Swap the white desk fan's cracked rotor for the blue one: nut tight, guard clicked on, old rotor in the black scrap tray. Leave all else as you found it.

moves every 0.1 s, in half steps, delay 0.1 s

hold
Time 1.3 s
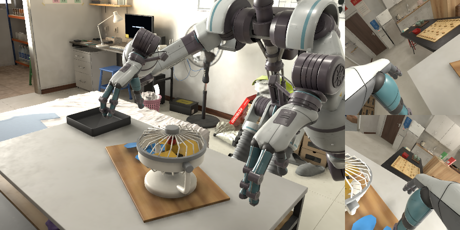C521 R460595515500600500428500431119t521486652i530630654m506630655e461592634 L554590396500600500571500570119t521514652i530370654m506370654e637614463

hold
Ri501500500m501500500
Ri503500500m502500500
Rm503500500
Ri503501500
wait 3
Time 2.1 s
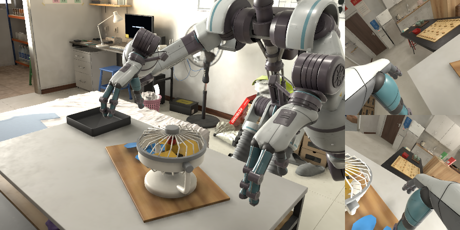C521 R460595515500600501428500431119t521486652i534630653m509630655e461592634 L554590396500600500571500570119t521514652i530370654m506370654e637614463

hold
hold
Li501500500m501500500
Li503500500m502500500
Lm503500500
Li503499500
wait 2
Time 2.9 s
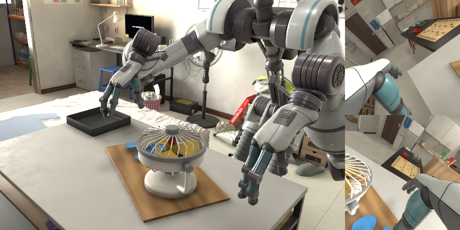C521 R460595515500600501428500431119t521486652i534630654m509630655e461592634 L554590396500600500571500570119t521514652i534370653m509370654e637614463

hold
R500494500i500499500
R501462498t500503501i500496501m500496500
R506432494500498500500t500507501i500493501m500493500
R522432476500490500500t500510501i500491501m500490500
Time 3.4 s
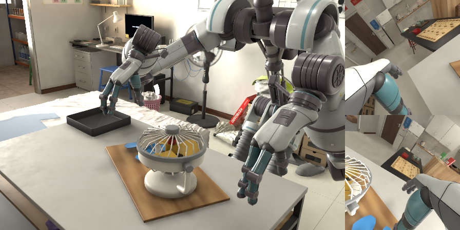C521 R460588514500600500428500430117t521489653i534626654m509627654e459590631 L554590396500600500571500570119t521514652i534370654m509370654e637614463

R542456457500482500500t500511500i500490500m500489500
R558480440500476500500t500511500i500490500m500489500
R565492431500472500500t500511500i500489500m500489500
R572500428500470500500t500511500i500489500m500489500
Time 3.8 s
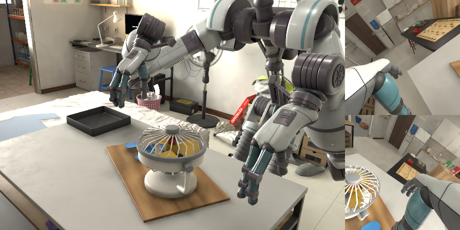C521 R470582503500600501440500420090t521503653i534613655m509613654e458589617 L554590396501600500571500570119t521514652i534370654m509370654e637614463

R572500428500472500500t500511500i500489500m500489500
R572502428500472500500t500506500i500496500m500494500e510500428
R572500428498470499500t500510500i500497500m500496500
R569500428498470499500t500499500
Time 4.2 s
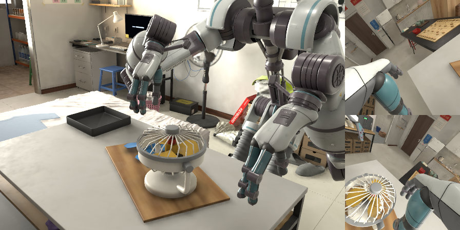C521 R485582488499600501458501409070t522513653i534604655m509604655e460589602 L554590396500600500571500570119t521514652i534370654m509370654e637614463

R569500428498470499500t500502500i500496500m500496500
R570500427498470499500t500504500i500497500
R567498432498472499500t501522497i499490499m500490498
R542500457t500501500i500498500m500499500
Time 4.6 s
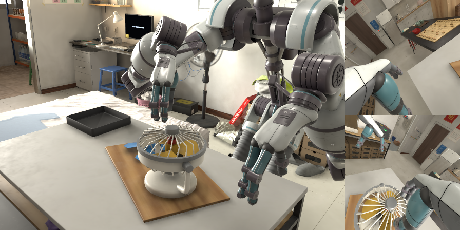C521 R499582474500600501477501403058t522520653i533599655m509599654e465589587 L554590396501600500571500570119t521514652i534370654m509370654e637614463

R516500484498494499500t500496500
hold
hold
hold
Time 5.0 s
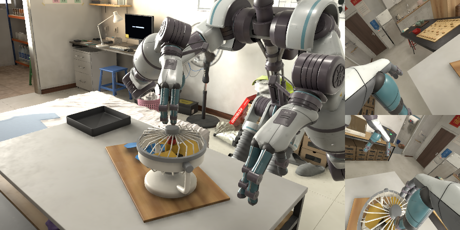C521 R501582472500600500480500402062t522517653i534599655m509599655e465589585 L553590396500600500571500570119t521514652i534370654m509370654e637614463

hold
R500520500t500504500i500496500m500496500
R501538503t500505500i500495500m500495500
R500546504t500501500i500499500m501500500
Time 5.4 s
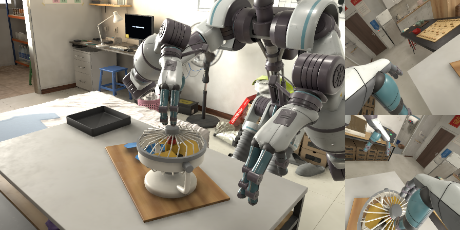C521 R501586472500600500480500402057t522519653i534596655m509597655e466591586 L554591396500600500571500570119t521514652i534370654m509370654e637614463

R499540502t500510499i500496499m500496499
R500530500t499500500i500499500m500498500
R500522500t500504500i500497500
R500510500t500497500i500501500
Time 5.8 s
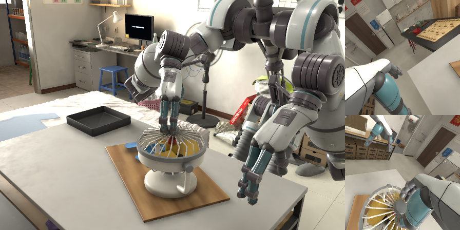C521 R501593472500600500480500402050t521523653i534594655m509594654e467595589 L554590396500600500571500570119t521514652i534370654m509370654e637614463

Rt500499500
Ri500501500
hold
Rt500501500i500499500m500499500
Rt500504500i500495500m500495500
hold
Rt500504500i500495500m500495500
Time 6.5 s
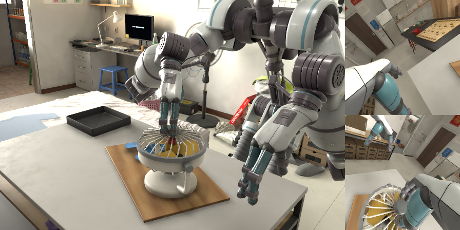C521 R501593472500600500480500402050t521523653i534593654m509593654e467595590 L554590396500600500571500570119t521514652i534370654m509370654e637614463

Rt500503500i500495500m500495500
Rt500503500i500495500m500495500
Rt500503500i500495500m500495500
Rt500503500i500495500m500495500
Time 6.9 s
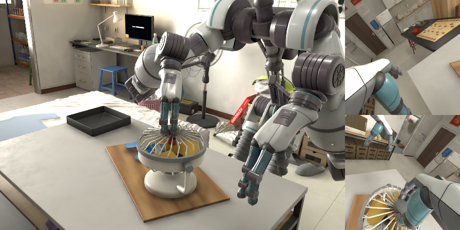C521 R501593472500600500480500402039t521528653i534586655m509587655e467595590 L554590396500600500571500570119t521514652i534370654m509370654e637614463

Rt500498500i500500499m500495500
Ri500501500m500494500
Ri500501500
Rm500494499
Rm500493499
Rt500507499i499496499m500495498
Rt502522495i499489497m499489495
Rt503536489i498482495m499482492
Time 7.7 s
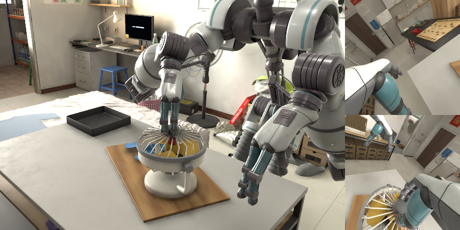C521 R501593472500600499480499402036t521528653i533585654m509583655e467595590 L554590396500600500571500570119t521514652i534370654m509370654e637614463

Rt504538488i498481495m499480492
Rm499480492
R500498500t504537487i498481494
R500484500
R500470500
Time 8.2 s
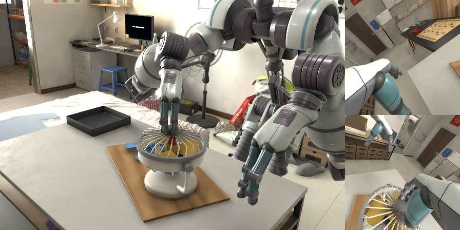C521 R501592472500600500480500402032t521531653i534584654m508582654e467595589 L554591396500600500571500570119t521514652i534370654m509370654e637614463

R500468500
hold
hold
hold
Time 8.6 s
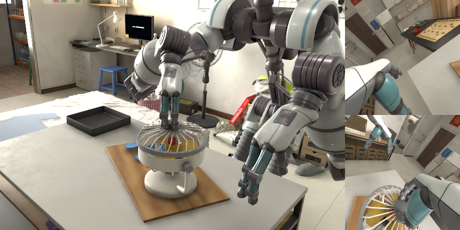C521 R501588472500600500480500402032t521531653i534583654m508582654e467593588 L554590396500600500571500570119t521514652i534370654m509370654e637614463

R500500500
hold
R495480502 L492500514500504500500t500497501i500504501m500503500
R485446503500502500500e482466488 L475500537500514500500t500494501i500507501m500507500
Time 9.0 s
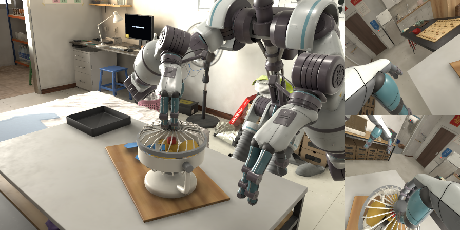C521 R501588472500600500480500402032t521531653i534583654m508582654e466592587 L553590397500600500572500569119t521513652i534371654m509370654e637614463

R458436509500506500500 L460500556500520500500t500490501i500510501m500510500
R421460518500512500500 L456500563500522500500t500489501i500510500m500511500
R394490526500516500500 L455500565500522500500t500489500i500510500m500511500
R383500527500518500500 L455500565500524500500t500489500i500510500m500511500
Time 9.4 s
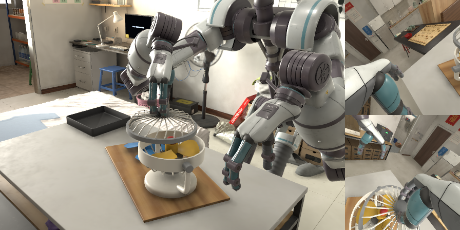C521 R487579475500600500473500404032t521531653i534583654m508582654e461586591 L545591409500600499581500558097t522501654i534384655m509383654e634616465

R384500525500518500500 L456500563502524501500t500489500i500510500m500511500e488500500
R386500524500518500500 L459500562502522501500t500490500i500511500m500511500e507490488
R388498525500518500500 L460500560502522501500t500489500i500511500m500512500e501490489
R385498526499518502500 L459498562502522501500t500490500i500511500m500512500
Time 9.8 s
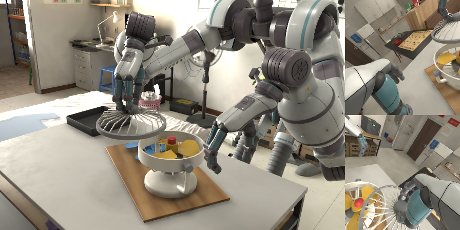C521 R467579480501600500463500407032t521531653i534583654m508582654e458585599 L537591420501600499589500546074t522490653i534395655m509395654e633615464

R385502526499518502500 L456498563502524501500t500491500i500511500m500512500
R387508527500518500500 L455500562502524501500t500491500i500505500m500505500e491490491
R399526522500518500500 L457502561502522501500t500492500i500505500m500505500e501482482
R414550519501514503500 L460500560500522500500t500499500
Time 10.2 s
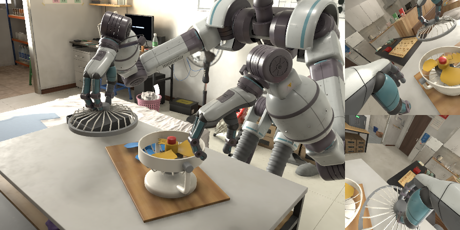C521 R441581486501600500450501414032t521531653i534583654m508582654e455582608 L527591434500600499596500529050t522477653i534406655m509407654e631613462

R427578517501512503500 L459500562502522501500t501487498i499510499m500510498
R429590518499512502500 L456498563502522501500t500499500i500502500m500501500
R431596514499510502500e512526536 L455502565502524501500t500492499i500504499m500503499
R433596514499510502500e512524532 L456500563500524500500t499504501i501497500m500496501
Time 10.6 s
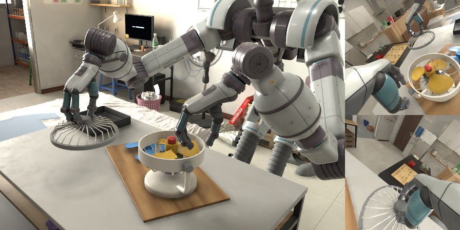C521 R426598489501600500443501418032t521531653i534583654m508582654e457587615 L519591447500600499599500513039t522471653i533412654m509412654e625613463

R445596513499508502500e513526526 L458500559502522501500i500498500
R460596510499508502500e518530521 L459500562502522501500
R477596504 L457500561502522501500t500502500
R491592500 L456498563500522500500
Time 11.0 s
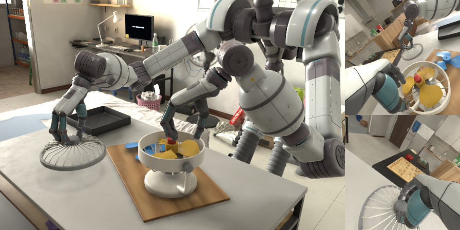C521 R417617491500600500439500421032t521531653i534583654m508582654e460592619 L510591459500600500600500497044t521474654i533410654m509410654e616613465

R502582501 L459502562500524500500
R503558499t505537487i496480494m500480492 L458500564502524501500
R501530498 L467498548502518501500
L483500527
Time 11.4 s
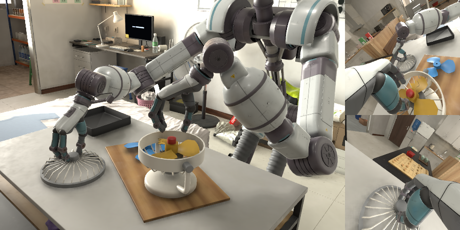C521 R417630491500600500439500421032t522531653i533584654m509582654e463597620 L502591472500600500598500482044t521474653i533410654m509410654e608612466

R502504501
hold
hold
hold
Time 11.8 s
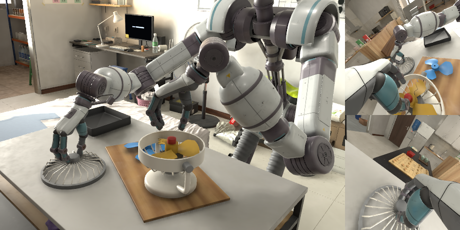C521 R417630491499600500439500421032t522531653i533584654m509582654e463597620 L501591472500600500598500481044t521474653i533410654m509410654e607613467

R500502500t502529492i498485496m499485495 L501504494500544500500e495488488
R500500500t501510498i499495499m500495499 L506508489500590500500e503452449
Rt500499500i500501500m500501500 L505508487500614500500e507414417
R501498498 L503508490500614500500e502386405
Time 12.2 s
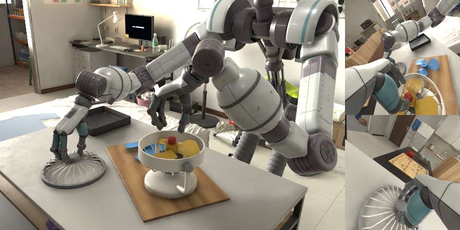C521 R417629491500600500439500421034t522529653i533585655m509583655e463597621 L502592471500600499578499437044t521474653i533410654m509410654e608604458

R500498500i500501500 L499508497502614501500e488368409
R499492502t500500499i500501500m500501500 L500512500503614499500e471358420
R499462502t500498500i500503500m500503500 L501514498501614498500e453354436
R501428503t500494500i500507500m500508500 L501516498501614498500e441356454
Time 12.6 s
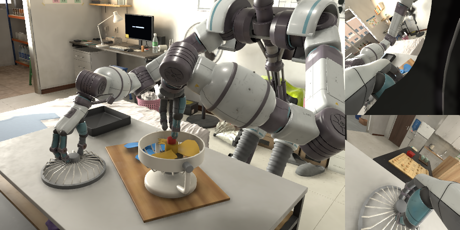C521 R417627491500600500439500421038t522528653i534587655m509585655e463596620 L502595471500600499509499400044t521474653i533410654m509410654e603577442

R504410509t500492500i500510499m500511499 L501516498501614498500e430356470
R507412517501502498500i500509500 L501516498501614498500e422356484
R509420533t499496500i500504500 L500516500498614499500e420356497
R513422543500504500500m500502500 L499516497498614499500e423356508
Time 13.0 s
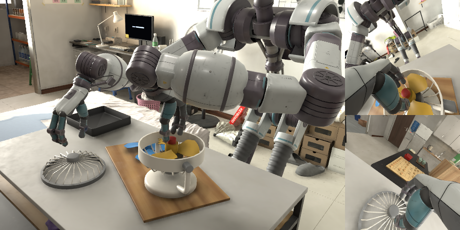C521 R418609494500600500438500421056t522520653i534597654m509596654e459590621 L502599471499600500435499424044t521474653i533410654m509410654e589549438

R516424550500504500500 L501514498498616499500e426352519
R517430548 L501512498499608497500e435358526
R510454531501502498500 L504506497497570496500e459404521
R505484512
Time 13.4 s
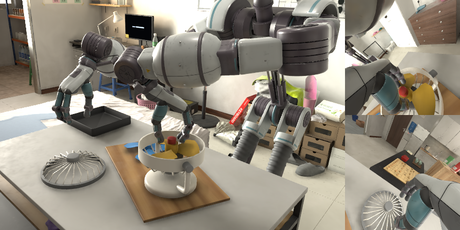C521 R421596504499600500436499423057t521519653i534596655m509596654e456586628 L502601471500600500401500483044t521474653i533410654m509410654e576524442

L500502496498504499500
L498500495
hold
hold
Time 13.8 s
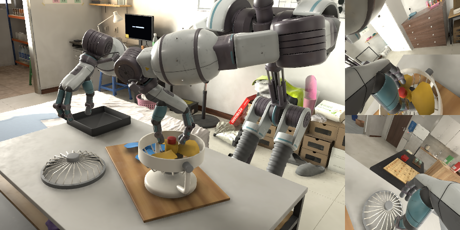C521 R421596503500600500436500423057t521519653i534596655m509596654e456586628 L502601470500600500401500485044t521474653i533410654m509410654e576523442

R498498504 L500498504
hold
hold
L500500500
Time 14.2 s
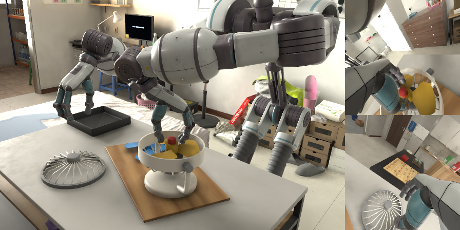C521 R421596504500600500436500423057t521519653i534596655m509596654e456586628 L502601471500600500401500485044t521474653i533410654m509410654e576523442

hold
R499500502
Lt500496500i500503500m500503500e499490502
L502500501502502501500t500494500i500504500m500505500
L502498501i500504500e499482502
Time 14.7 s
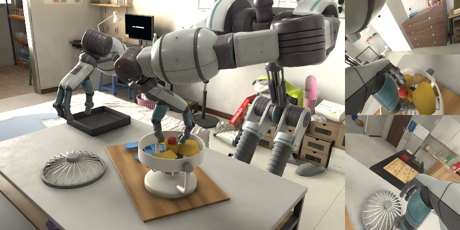C521 R421596504500600500436500423057t521519653i534596655m509596654e456586628 L502601471500600500401500485044t521474653i533410654m509410654e576522442

Lt500495500i500504500m500505500
Lt500496500i500504500m500505500
Lt500496500i500504500m500505500
Lt500496500i500504500m500505500
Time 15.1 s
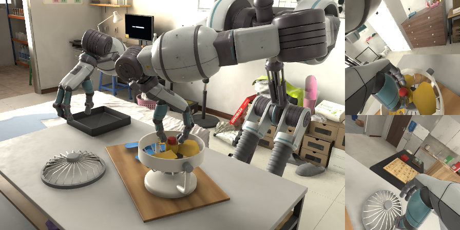C521 R421596504500600500436500423057t521519653i534596655m509596654e456586628 L502601471500600500401500486030t522467653i533416654m509417654e576520443

Lt500501500i500504500m500505500
Lt500501500i500504500m500505500
Li500504500m500505500
Li500504500m500505500
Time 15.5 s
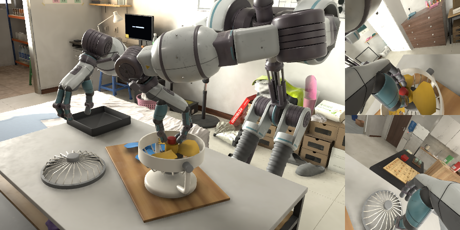C521 R421596504500600500436500423057t521519653i534596655m509596654e456586628 L502601471500600500401500486025t521467654i533421654m509423655e576520443

Li500505500m501500500
L499504502500474500500i500505500e505490498
L499510502500426500500t500492498i500502499m500504498e523500487
L498510499500390500500t502476493i498509496m499512495e548514474
L499510497502376501500t504463487i497516494m498517493e577536460
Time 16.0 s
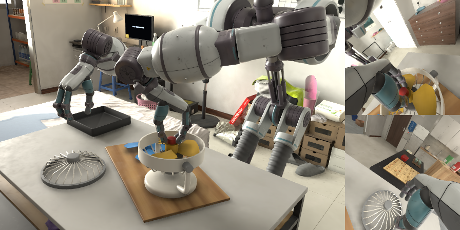C521 R421596504500600500436500423057t521519653i534596655m509596654e456586628 L502602472500600500411500455020t520466653i534425655m509426654e580520440

L500508496502374501500t507460484i497518493m498517493e597532455
L502506496502372501500t510462485i497519493m499516493e612522454
L501506498502398501500t514463485
L500506500502444501500i496517493
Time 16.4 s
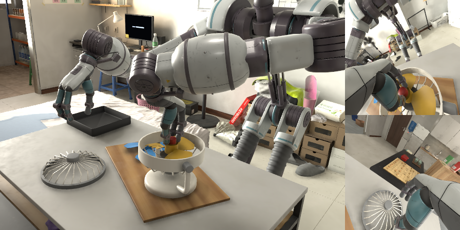C521 R421596504500600500436500423057t521519653i534596655m509596654e456586628 L502602471501600500476500403014t513462652i535427654m508428653e598524433

Lt516463485
hold
R500500500 L502506501499500502500
Lt514463485i495519492
